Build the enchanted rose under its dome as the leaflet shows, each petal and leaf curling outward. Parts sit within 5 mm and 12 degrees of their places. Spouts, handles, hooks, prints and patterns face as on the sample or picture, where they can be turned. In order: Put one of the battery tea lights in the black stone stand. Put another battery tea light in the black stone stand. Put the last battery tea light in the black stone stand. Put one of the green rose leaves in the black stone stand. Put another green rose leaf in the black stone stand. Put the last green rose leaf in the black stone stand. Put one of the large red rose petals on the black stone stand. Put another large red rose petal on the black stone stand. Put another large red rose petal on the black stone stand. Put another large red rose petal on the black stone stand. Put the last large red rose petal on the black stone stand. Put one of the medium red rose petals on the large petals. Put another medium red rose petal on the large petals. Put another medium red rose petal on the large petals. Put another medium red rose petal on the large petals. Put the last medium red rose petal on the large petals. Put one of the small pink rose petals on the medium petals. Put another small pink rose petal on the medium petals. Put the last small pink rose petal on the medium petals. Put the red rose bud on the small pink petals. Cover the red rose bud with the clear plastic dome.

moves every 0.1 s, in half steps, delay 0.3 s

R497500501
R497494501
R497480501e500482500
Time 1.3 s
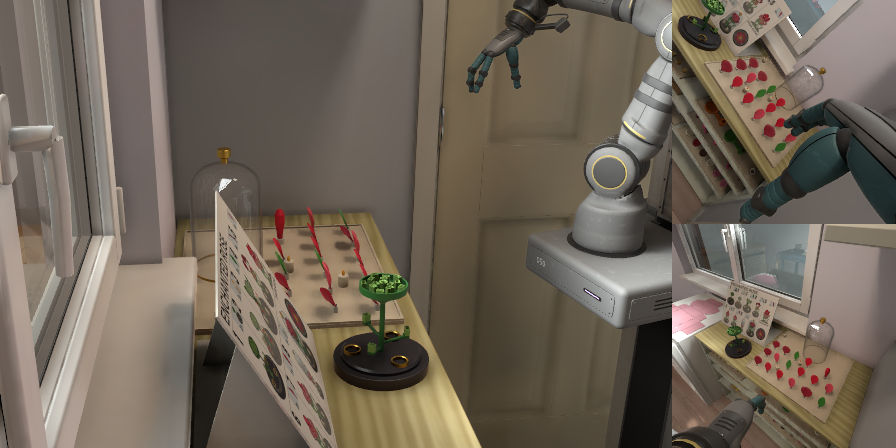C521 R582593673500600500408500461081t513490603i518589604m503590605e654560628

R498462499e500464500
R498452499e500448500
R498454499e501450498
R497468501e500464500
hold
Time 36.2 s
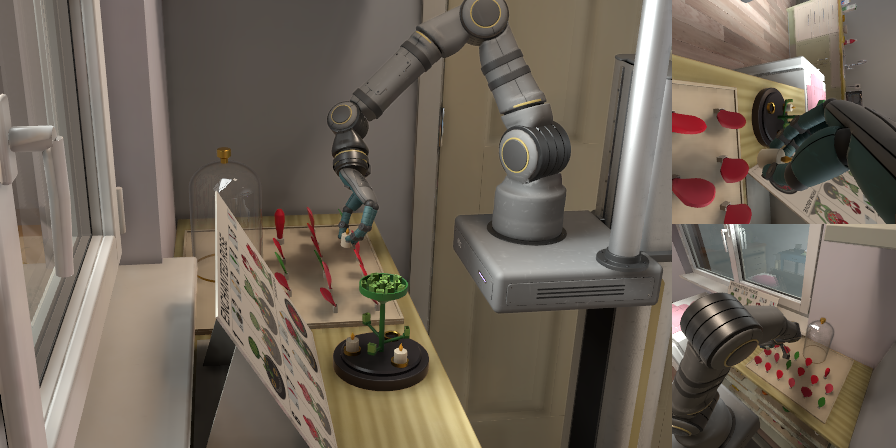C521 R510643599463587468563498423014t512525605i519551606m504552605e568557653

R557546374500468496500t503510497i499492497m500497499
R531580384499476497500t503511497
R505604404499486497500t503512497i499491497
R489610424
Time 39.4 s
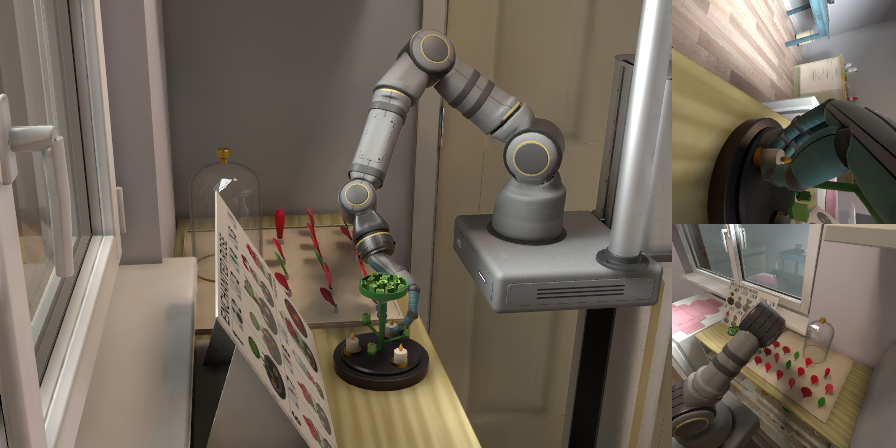C521 R525666560479588458584494446016t512524605i518553606m504552605e542574641

Rt500496500i500504500m500503500
Rt500498500
hold
Rm500501500
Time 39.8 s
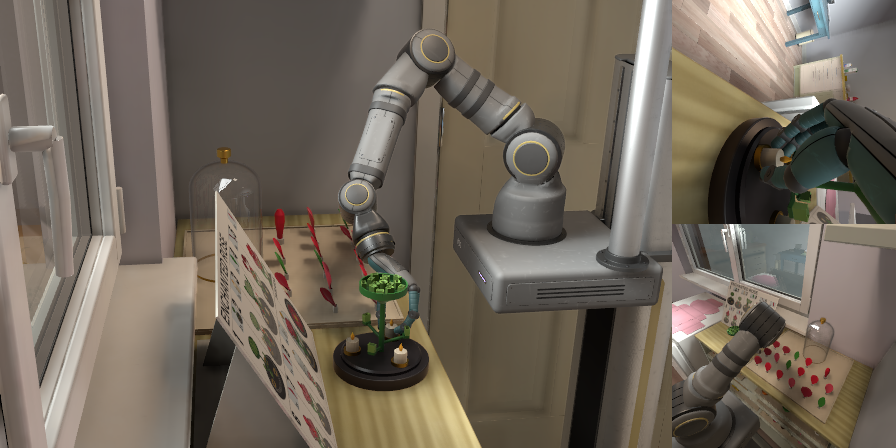C521 R525666560479588458584494446021t512522605i518556606m504556605e542574641

R501490505t501501500e509488496
R506474513
R507456527503506499500i499499500
R505442542504518500500
R496446555510538499500t500506500i500493500m500494500
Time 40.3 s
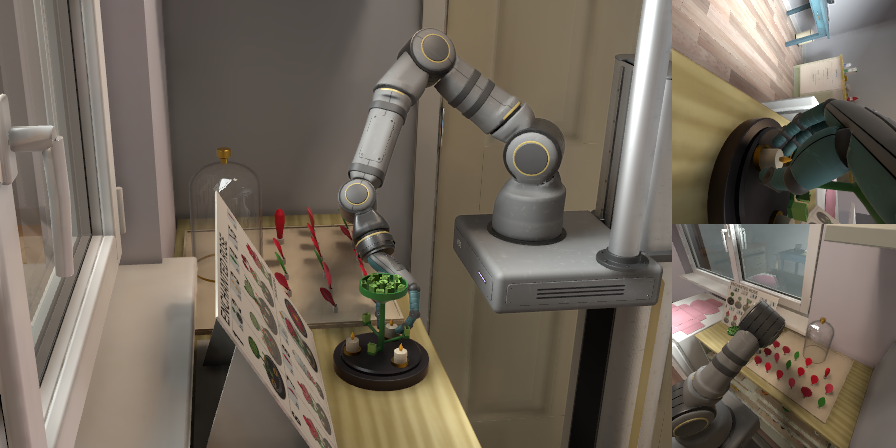C521 R525666560479588458584494446025t512521605i518558606m504558606e542573641

R482462563514558499500
R469480565518572497500t500503499i500496499m500497499
R462490568520580493500t500506498i500495498m500498499
R458494568519584490500t500502500i500499500m500499500
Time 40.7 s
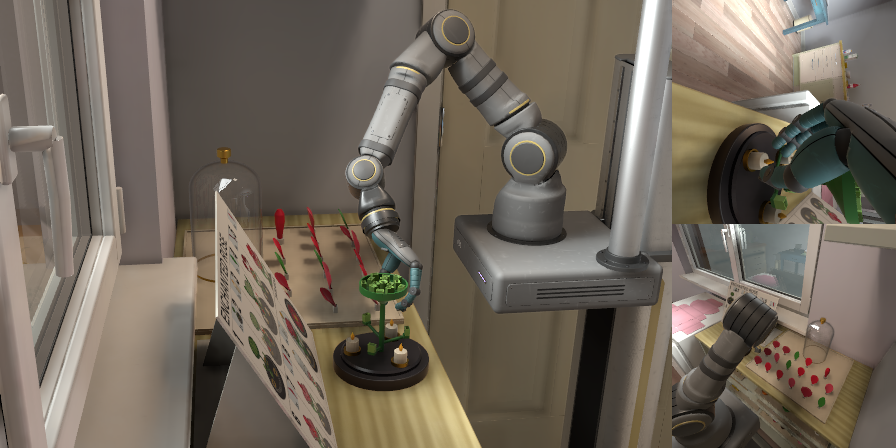C521 R525657568473590466574497432016t513525605i518553606m504554606e554562645

R458494568519586490500
R456494567518586489500
R456492567517584487500
R454492568514584485500
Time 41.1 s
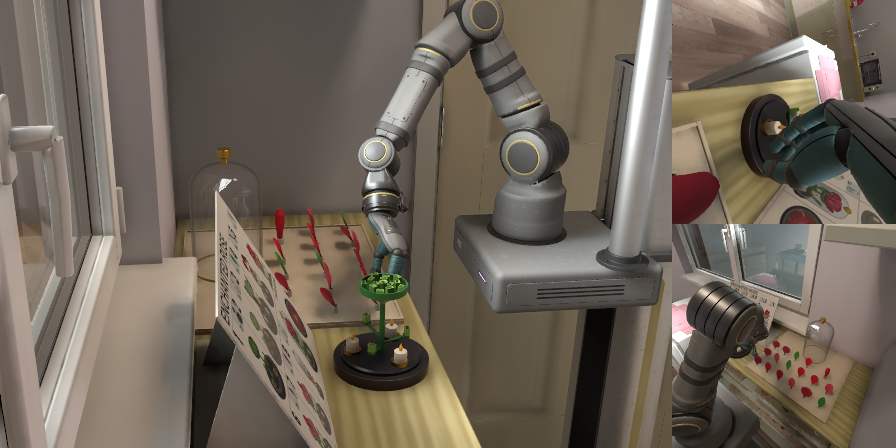C521 R519656578467593487541502409010t513528604i518550605m504552605e563557644

R454492568513586482500
R453494570511586481500
R453492570508588482500
R452492571507588481500
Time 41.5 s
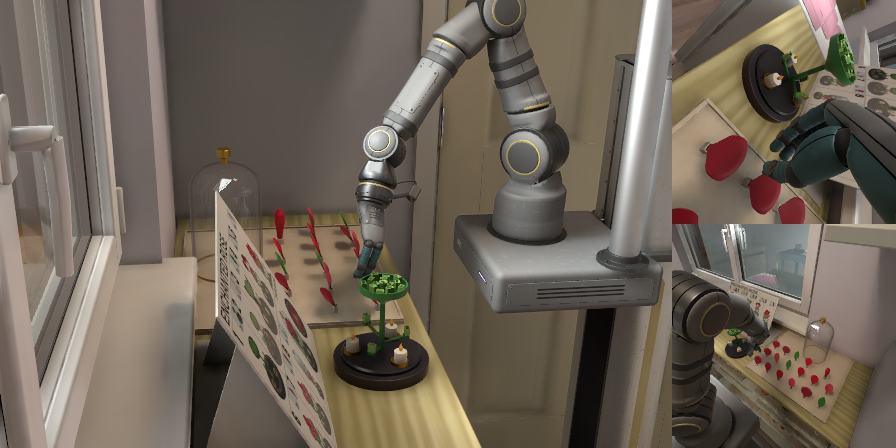C521 R512655590474596511496510401011t513528605i518551606m504552605e571552638

R452492571503588479500
R451494573500588479500
R450494575499588478500
R451496576496590479500
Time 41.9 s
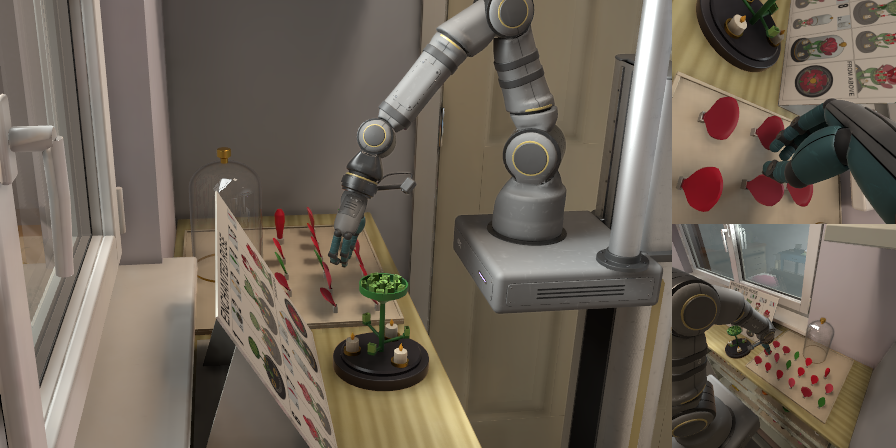C521 R505654603496597524446519418011t513528605i518551606m504552605e573551633

R453494577495590481500
R454498575492588482500
R459506571493580484500
R468520555493564489500
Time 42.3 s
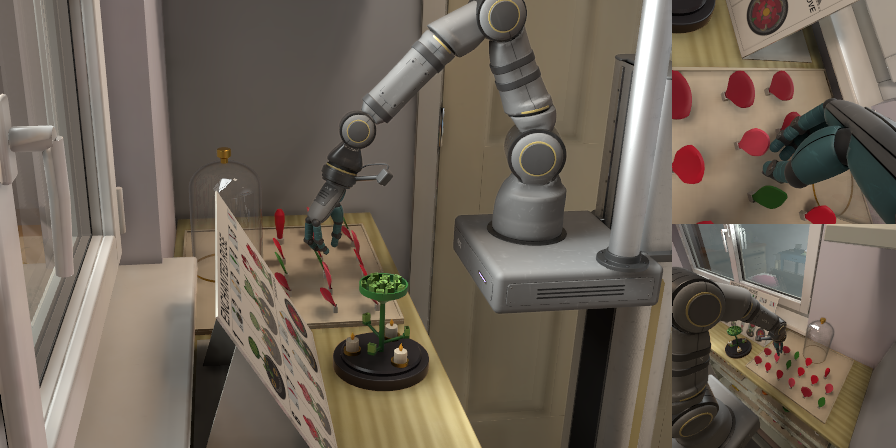C521 R498653613517596520419525447011t513528605i518551606m504552605e571552631

R481534533495538493500
R491536516498518496500
R497526505
R499512502
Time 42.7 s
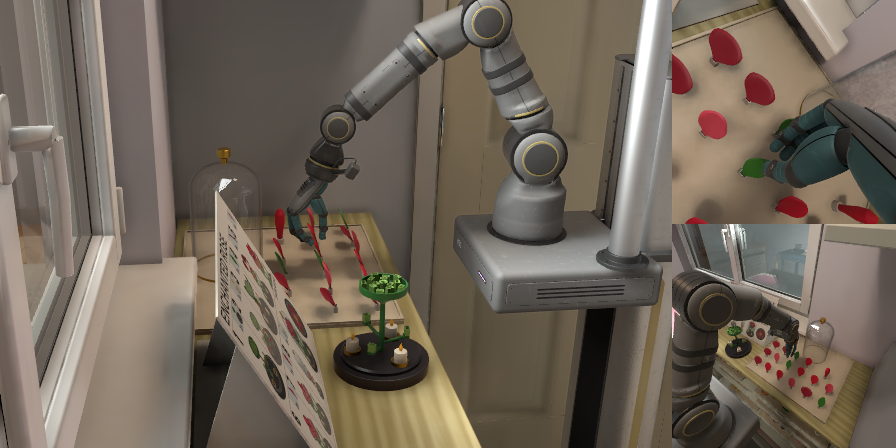C521 R492654623531595506407532484011t513528605i518551606m504552605e565554631

hold
hold
hold
hold
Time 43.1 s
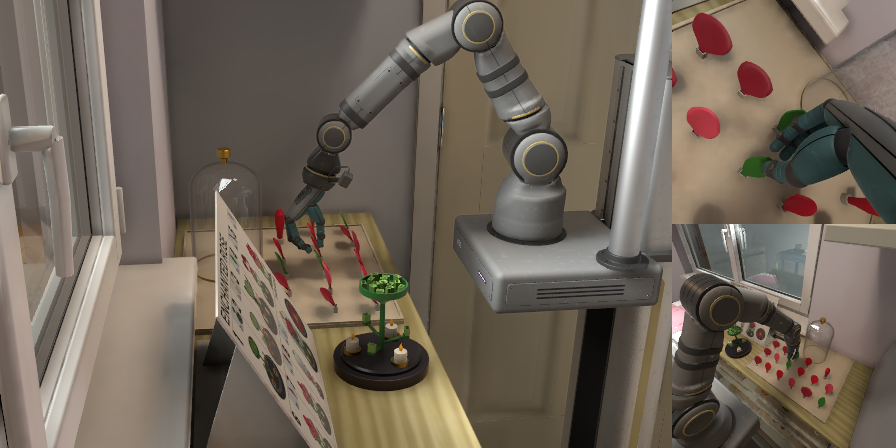C521 R492658624532595504406532488011t513528605i518551606m504552605e562556631

R504510500
R507520500
R511528502
R509528501
R508522502
hold
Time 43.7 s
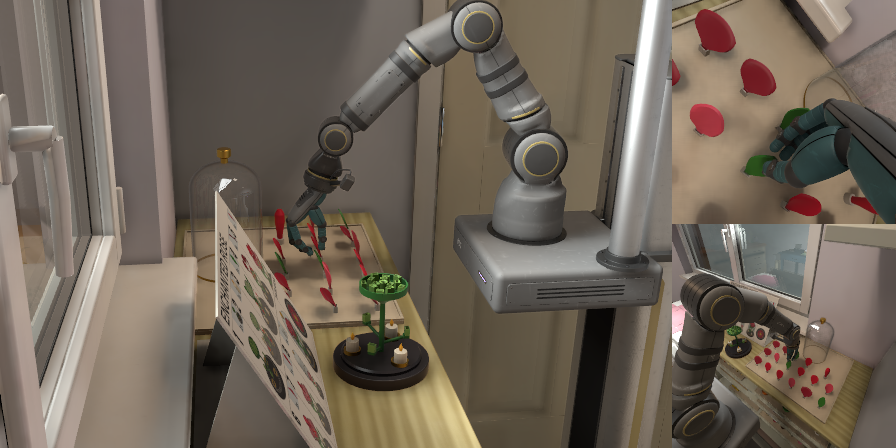C521 R493661624532595504406532488011t513528605i518551606m504552605e561556631

hold
Rt500503500i500495500m500497500
Rt500505500i500493500m500495500
Rt500505500i500493500m500495500
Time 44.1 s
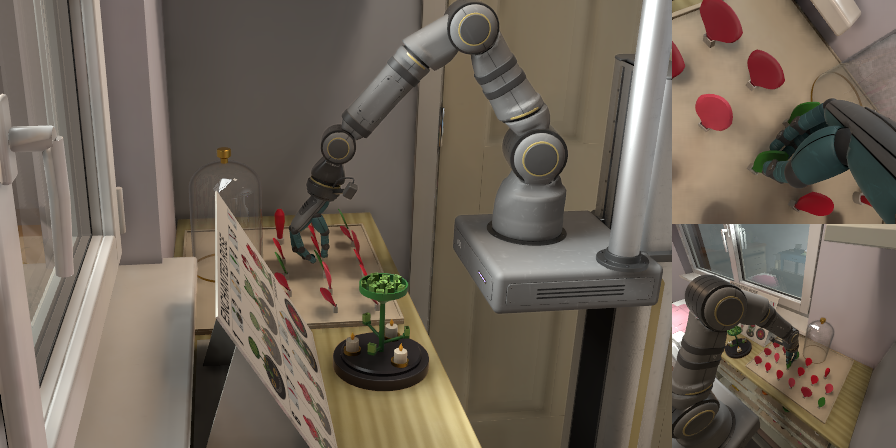C521 R494664624532595504406532488011t513528605i518551606m504552605e560557631

Rt500506500i500494499m500495500
Rt500505500m500495500
R497492501t500504498i499496498m500499499
R497484501t501508496i499493497m500499498
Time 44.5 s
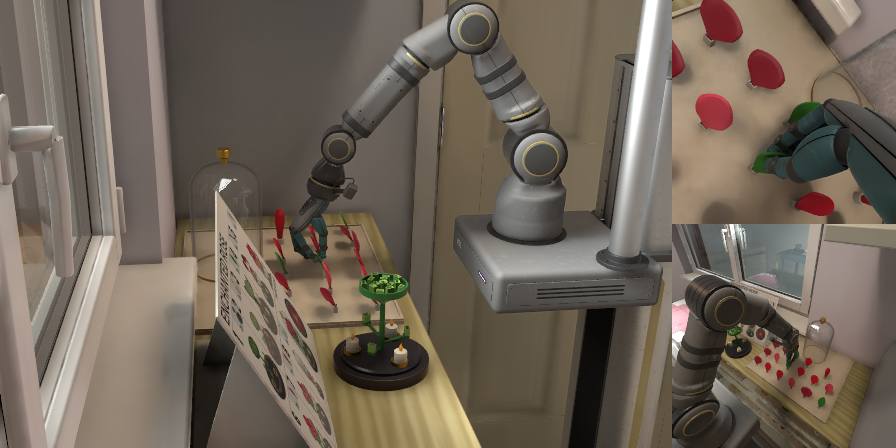C521 R494664624532595504406532488001t513532605i518545606m504547605e560557631

R497470501t501513494i499490496m500498497
R497462501m500497498
R497462501
R497466501
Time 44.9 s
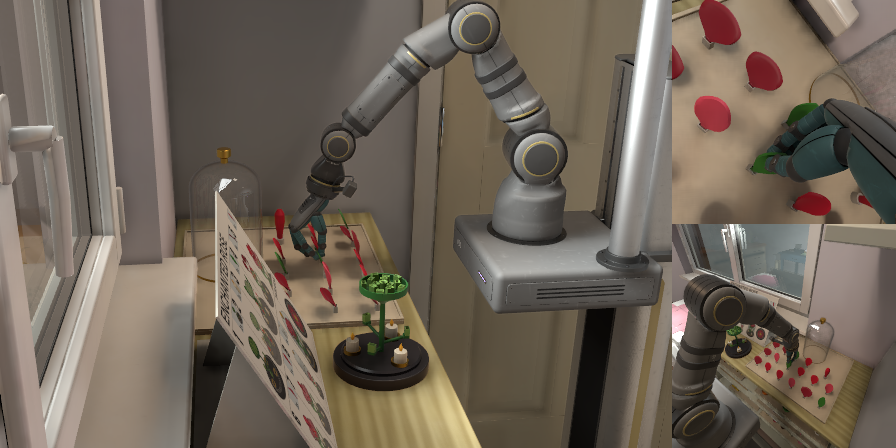C521 R494662624532595504406532488000t513533604i518543605m503546605e560557631

Rt502511496
R500488500
hold
hold
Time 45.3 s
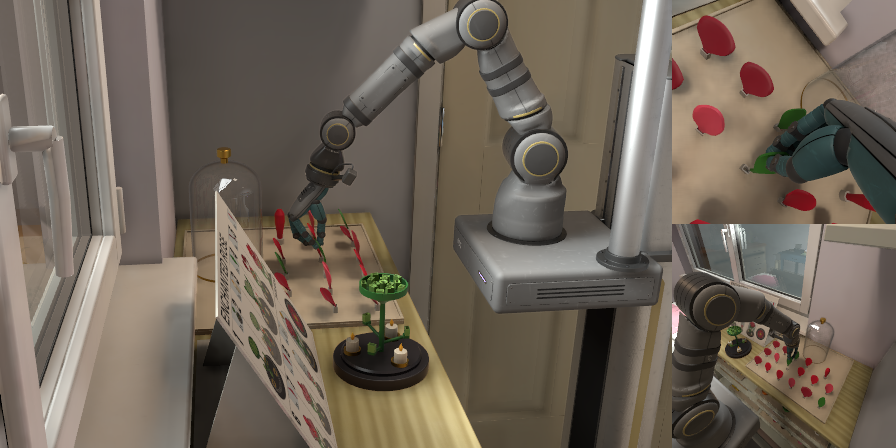C521 R493656624532595504406532488000t513534604i519543606m503546605e564555631

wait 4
R499502502
hold
hold
hold
R494482499
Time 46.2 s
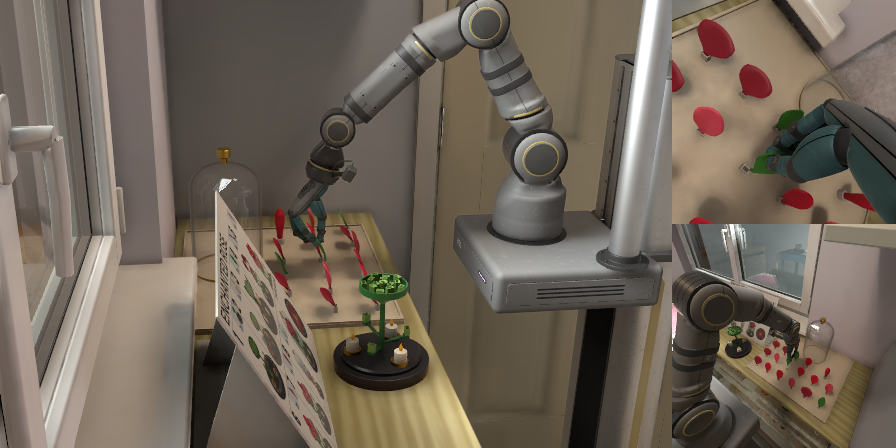C521 R493656624532595504406532488000t513534604i519543606m503546605e564555631

R489462496
R482438480500496500500
R483428458500490500500
R495442414500480500500
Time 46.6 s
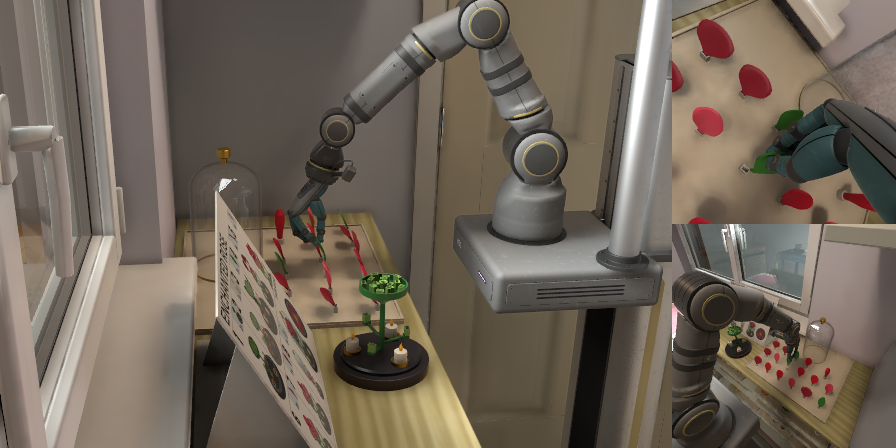C521 R493655624532595504406532488000t513534604i519543606m503546605e564555631

R509464373503472499500
R521484345503464499500
R527494335503462499500
R529498334501460498500
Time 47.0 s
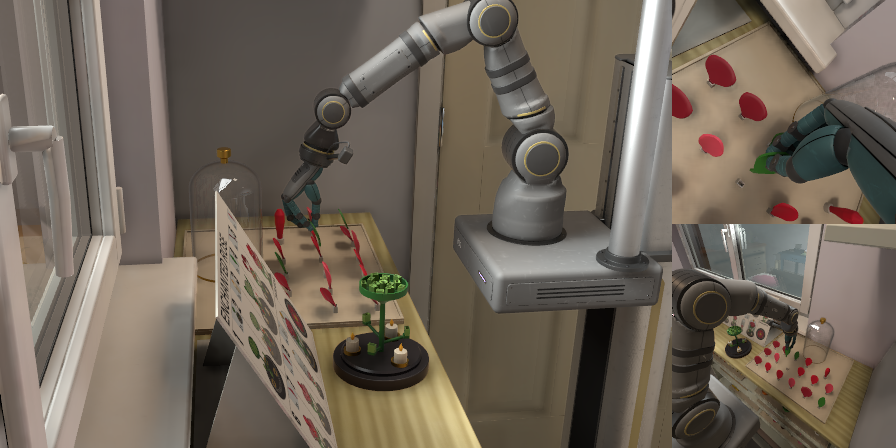C521 R491645616532595506407532482000t513534604i519543606m503546605e567553630

R529498334501460498500
R530498333501460498500
R529498332502460501500
R530498333502460501500
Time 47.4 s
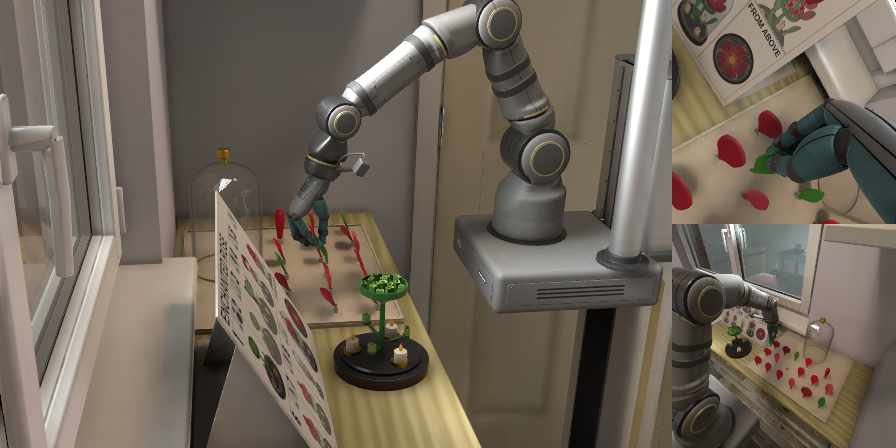C521 R496644587530594516414534461000t513534604i519543605m503546605e566555622

R529498334502460501500
R529498334501460498500
R529498334501460498500
R532498334500460500500t503512496
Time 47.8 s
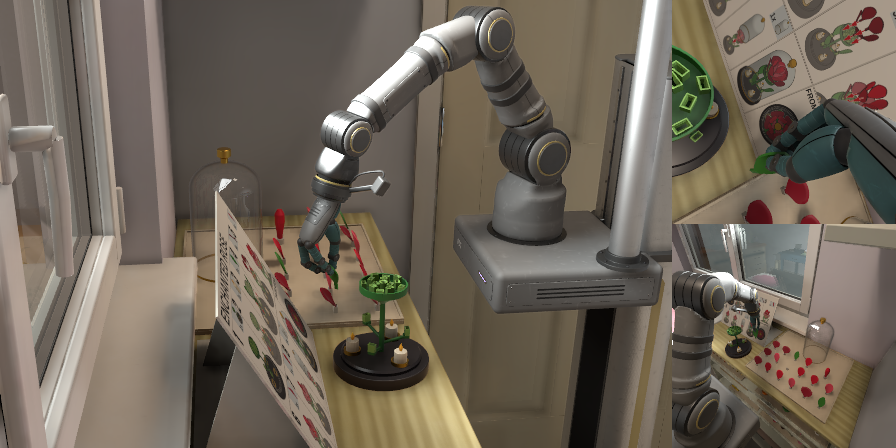C521 R500643563526594523424534445000t513534604i519543605m503546605e562558615

R536504347502462501500
R546522409502468501500
R553540480499476502500
R546542532
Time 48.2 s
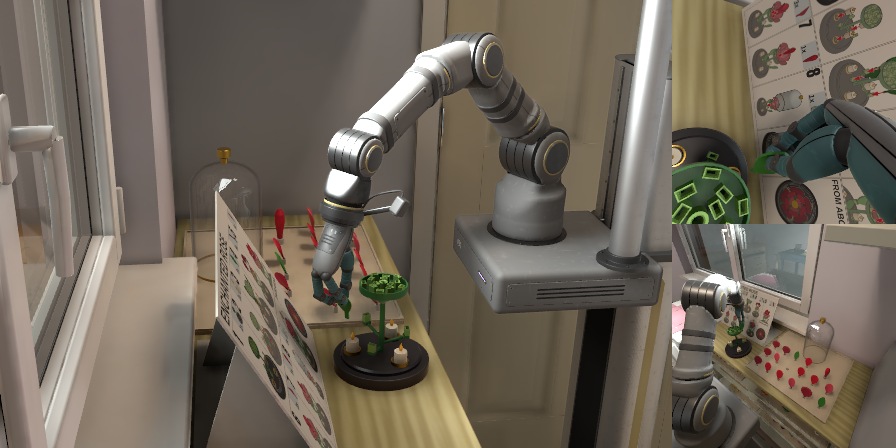C521 R505643536521593529438536430000t513534604i519543606m503546604e557567603

R535532548
R519520534
hold
hold
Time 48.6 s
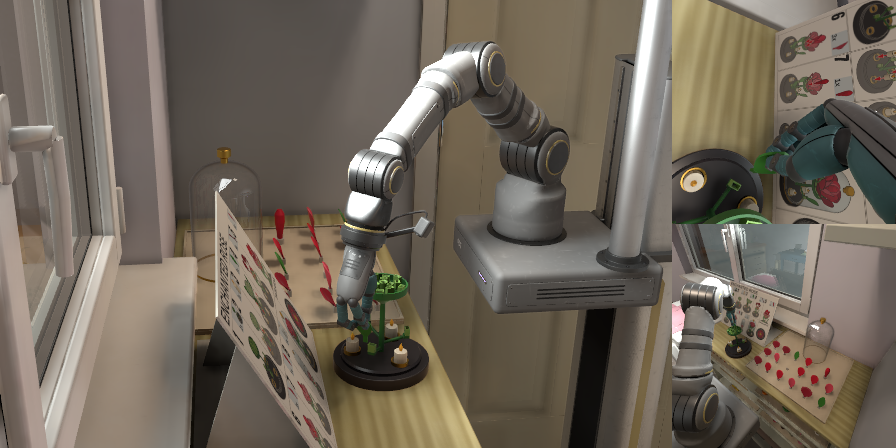C521 R513649532516594532448535422000t513534604i519543606m503546604e558568600

R500498504
hold
hold
R500502504501498498500
R500504507500494496500
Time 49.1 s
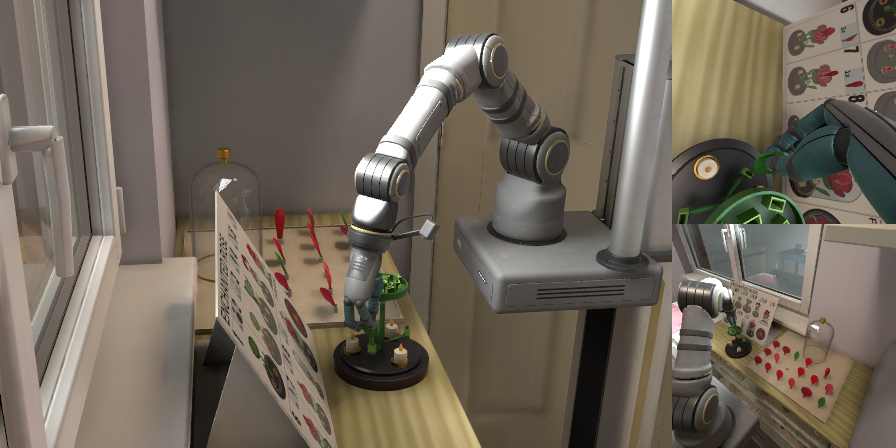C521 R514651534516594532448535422000t513534604i519543606m503546604e558567601

R500508507
R500510504
R498512503
R499514502
R500510504509500496500
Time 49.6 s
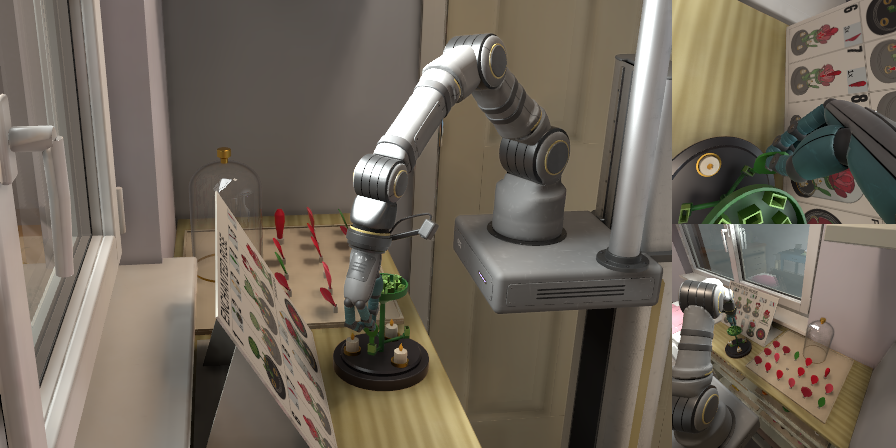C521 R514651534517593532450536421000t513534604i519543606m503546604e558567601

R502508508518500492500
R503508511522500490500
R503510511522500490500t503512495i498490496m500497499
R502512508
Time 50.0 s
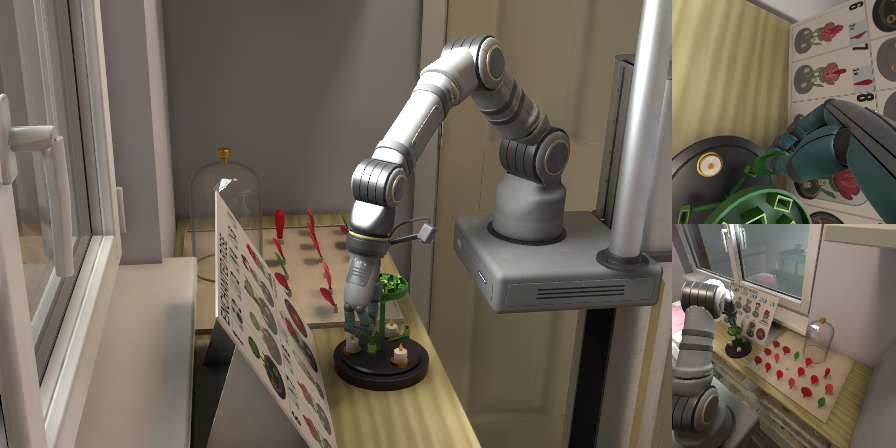C521 R514653534517593533451537421000t513534604i519543606m503546604e557568601

R501516505
Rm501499500
R500510504
hold
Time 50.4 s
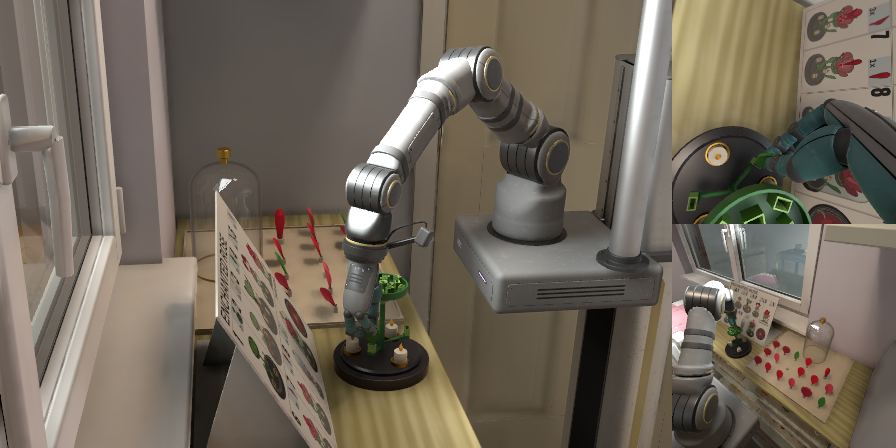C521 R515654536522588543453548426000t513533604i518542605m503545604e555572597

hold
R500504504t501507498i499496499
R501502503t500501500i500500501m499500500
R501500503t500499500i500501500m500501500
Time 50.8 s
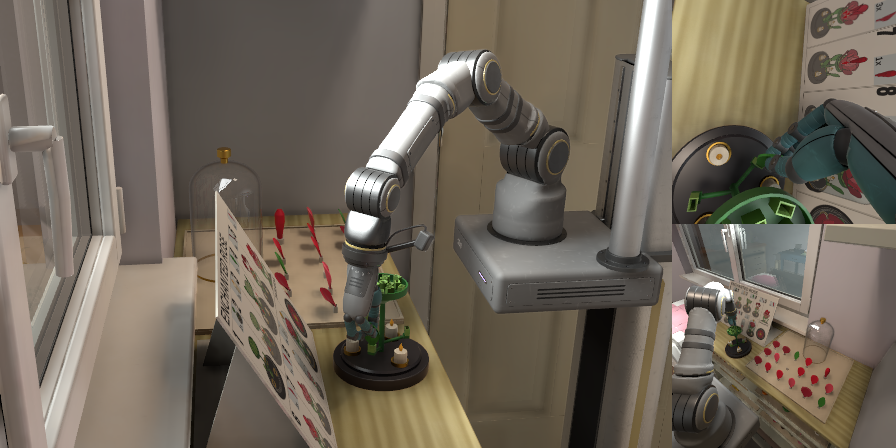C521 R515655535522587544453549427000t513533604i518542605m504545604e555573596

R499498502t500499500i500501500m500502500
Rt500498500i500505501m500503500
R498492499i500504500m500502500
R498480496t501499499i501505500
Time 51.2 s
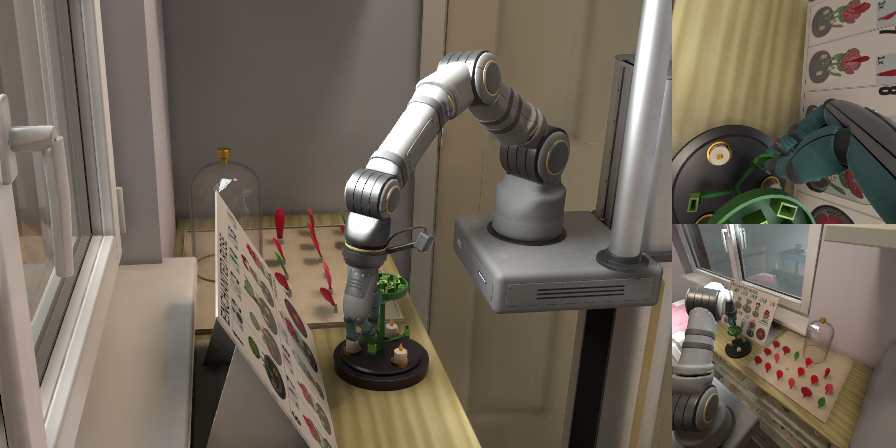C521 R515656536522587544453549427001t513530605i518542605m504546605e555573596

R493460492i501504500
R480428491499504502500i501503500
R467402497501508503500i500503500
R444390528500516507500t500499500i501508501m500502500
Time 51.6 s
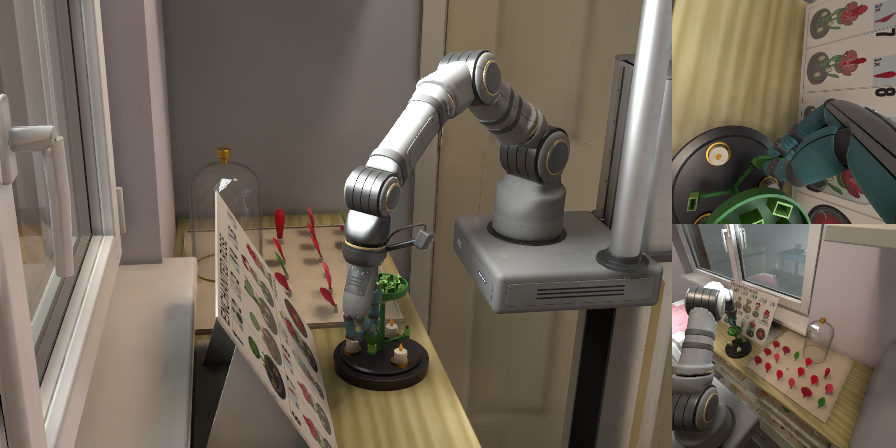C521 R515654535522587544453549427004t513529605i518543606m504548605e555573596

R428394564500524512500i500507499
R412404595503532515500i500507500m500502501
R407412608504534516500i499505499m500502501
R405418611504536516500
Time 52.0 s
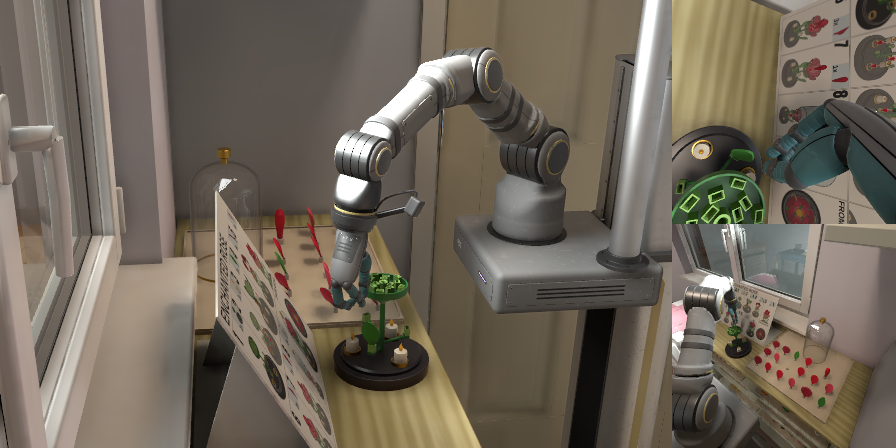C521 R509639536522587543448548429006t513528604i518545606m504549605e556572597

R403422615506536517500i500502500
R401426618506538517500
R403430619509540517500
R401436618511540518500
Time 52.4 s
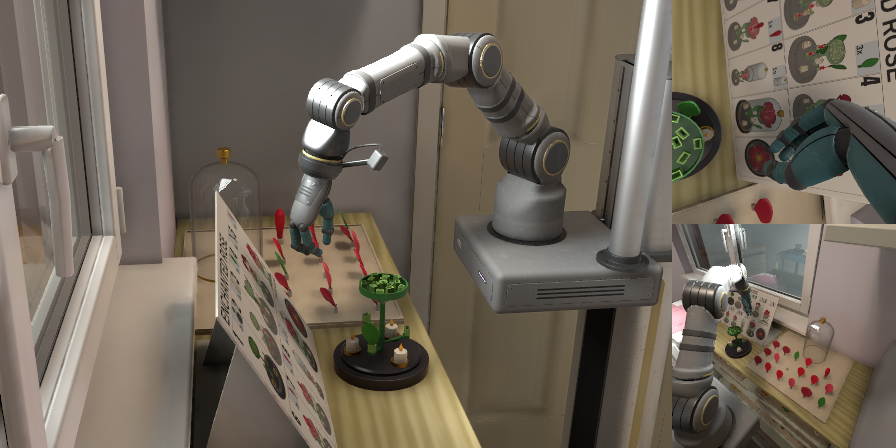C521 R494625552522589540432544442010t513528604i518551606m504551605e556567604

R402446621512540516500
R408474629512538516500
R422506633513536514500
R449550632512530512500
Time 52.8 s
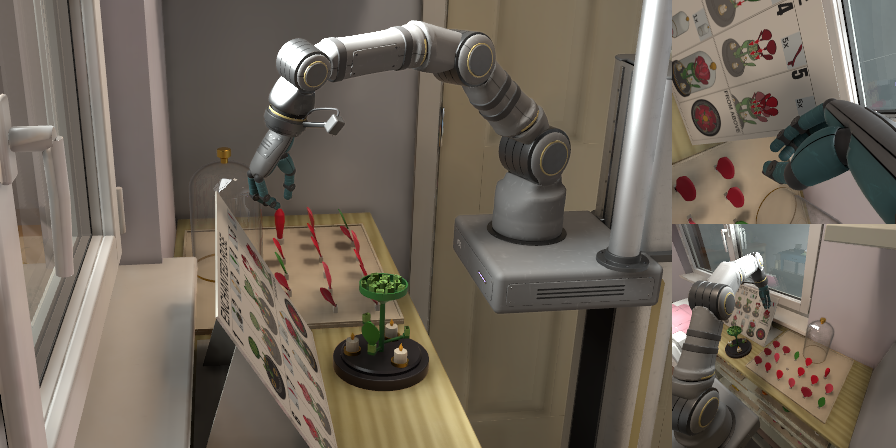C521 R478614571523589539417539460011t513528604i518551606m504551605e554567608

R474588624509524508500
R497616612506516506500
R513630600504512505500
R527636590
